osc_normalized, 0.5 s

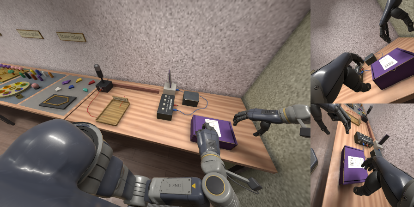R 559 -200 189, 0 1 -100, 25 97 0, 70, tips 15 4 124, 21 89 125, 4 89 125, -13 90 121, -28 90 109. L 417 -41 182, 55 16 -82, -79 -22 -57, 70, tips 15 -4 124, 24 -89 126, 6 -89 126, -10 -40 66, -22 -39 59. Base. Head 30 44. Camera 104 39 626, 62 36 -70, 50 -87 0

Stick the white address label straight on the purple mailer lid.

done
